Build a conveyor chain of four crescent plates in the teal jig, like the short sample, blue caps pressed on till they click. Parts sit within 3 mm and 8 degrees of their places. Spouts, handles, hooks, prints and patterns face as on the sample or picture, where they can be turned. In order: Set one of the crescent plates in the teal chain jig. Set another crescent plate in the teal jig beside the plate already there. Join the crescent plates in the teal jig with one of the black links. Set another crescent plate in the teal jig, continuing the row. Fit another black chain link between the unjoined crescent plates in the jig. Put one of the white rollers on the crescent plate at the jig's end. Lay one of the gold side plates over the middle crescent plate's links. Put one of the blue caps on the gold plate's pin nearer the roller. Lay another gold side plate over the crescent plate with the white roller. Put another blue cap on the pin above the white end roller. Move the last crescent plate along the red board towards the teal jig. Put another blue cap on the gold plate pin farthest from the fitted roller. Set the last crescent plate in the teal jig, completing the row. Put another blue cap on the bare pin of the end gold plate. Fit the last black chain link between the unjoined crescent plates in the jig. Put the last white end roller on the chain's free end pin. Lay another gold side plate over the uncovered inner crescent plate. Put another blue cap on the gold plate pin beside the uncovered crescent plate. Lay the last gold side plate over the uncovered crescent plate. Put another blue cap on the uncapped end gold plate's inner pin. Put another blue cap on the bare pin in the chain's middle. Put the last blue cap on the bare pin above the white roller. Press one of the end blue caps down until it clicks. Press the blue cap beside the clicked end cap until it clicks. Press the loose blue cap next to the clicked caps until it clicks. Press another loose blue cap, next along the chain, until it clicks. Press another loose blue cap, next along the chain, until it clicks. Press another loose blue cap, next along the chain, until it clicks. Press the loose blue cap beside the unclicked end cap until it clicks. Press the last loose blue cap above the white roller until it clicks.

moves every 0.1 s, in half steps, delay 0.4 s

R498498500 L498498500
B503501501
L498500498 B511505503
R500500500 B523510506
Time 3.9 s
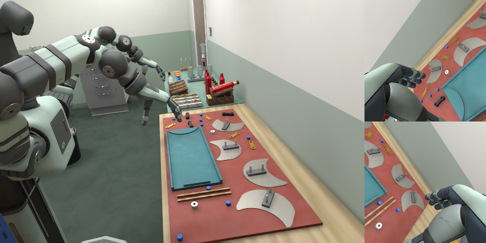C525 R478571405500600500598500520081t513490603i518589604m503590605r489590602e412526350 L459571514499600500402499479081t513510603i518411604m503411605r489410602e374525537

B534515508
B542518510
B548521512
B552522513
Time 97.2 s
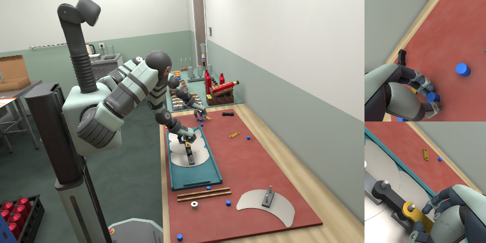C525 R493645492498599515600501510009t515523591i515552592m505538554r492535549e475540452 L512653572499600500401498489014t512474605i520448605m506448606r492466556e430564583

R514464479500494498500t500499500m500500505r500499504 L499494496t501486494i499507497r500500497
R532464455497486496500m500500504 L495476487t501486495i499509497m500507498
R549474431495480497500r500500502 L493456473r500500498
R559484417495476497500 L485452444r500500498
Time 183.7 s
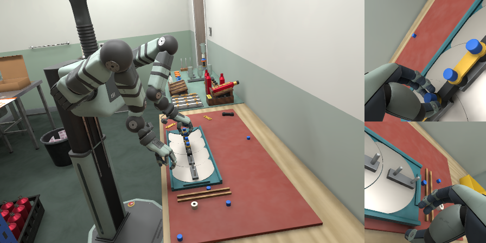C525 R470634437499600500591501457037t513515605i520564606m506564605r492534555e450525422 L489641511498600506401499489015t513475604i520448605m505446604r491464547e480534525

L569500582498464498500r500500502
L570510586498464498500
L570514586500462498500e522516569
L570512584499462496500e519522565
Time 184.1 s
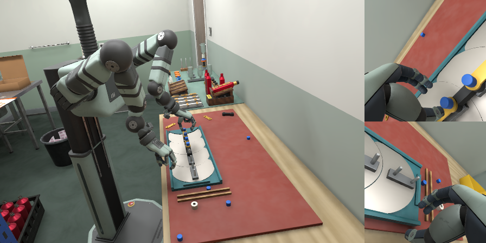C525 R470634437499600500591501458037t513515605i520564606m506564605r492534555e450525422 L492635513499600506401500484032t513483604i520439605m505438605r491466553e480529530

L570512584499462496500
L570512584498464498500
L570512584498464498500
L572512584500462498500
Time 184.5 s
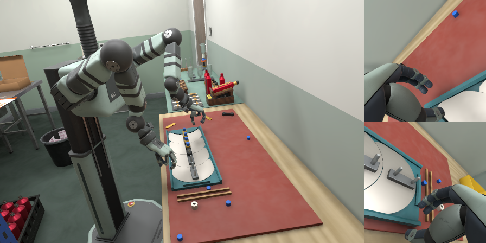C525 R470634438499600500591501457037t513515605i520564606m506564605r492534555e450525422 L509636532498600504411500455034t513484604i520438606m506438605r491466555e485530545

L571512582500462498500
L569512582498462498500
L569512582498464498500
L570512584500464498500
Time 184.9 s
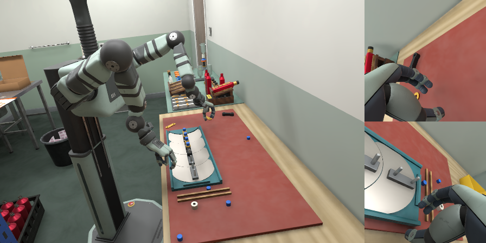C525 R470634438499600500591501458037t513515605i520564606m506564605r492534555e450525422 L524639550498600503426500432034t513484604i520438606m506438605r491466555e488534557

L567512580500464498500
L562514573500466498500
L546518554500474498500
L529518531500484498500
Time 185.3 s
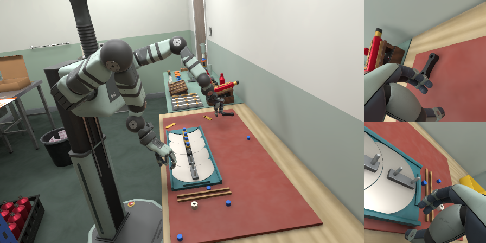C525 R470634438499600500591501457037t513515605i520564606m506564605r492534555e450525422 L540643567498600501448500414034t513484604i520438606m506438605r491466555e490542562

L513510514
hold
hold
hold
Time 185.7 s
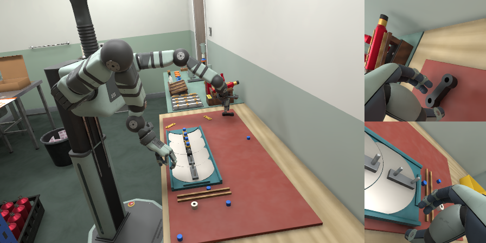C525 R470634438499600500591501457037t513515605i520564606m506564605r492534555e450525422 L553647583498600500470499405034t513484604i520438606m506438605r491466555e491558560

hold
hold
L496496499
hold
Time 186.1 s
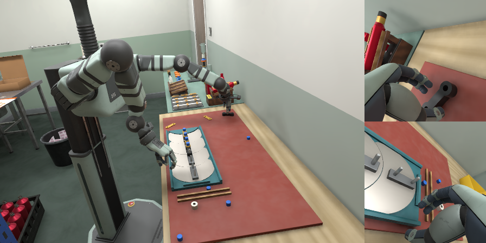C525 R470634438499600500591501458037t513515605i520564606m506564605r492534555e450525422 L555648584498600500473499404034t513484604i520438606m506438605r491466555e491563558

hold
hold
L494510501t500497500i500504500m500504500
L494520501502498498500t500493500i500508500m500507500
L494520501t500490500i500511500m500510500
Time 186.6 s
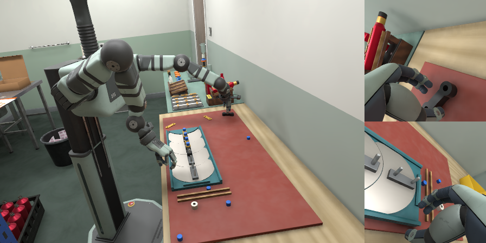C525 R470634438499600500591501457037t513515605i520564606m506564605r492534555e450525422 L555648584499600500473499404034t513484604i520438606m506438605r491466555e491562558

L496514499t500489500i500506500m500508500
Lt500494501i500506500
Lt500497500i500504500m500504500
Lt500498499i500503499m500502499
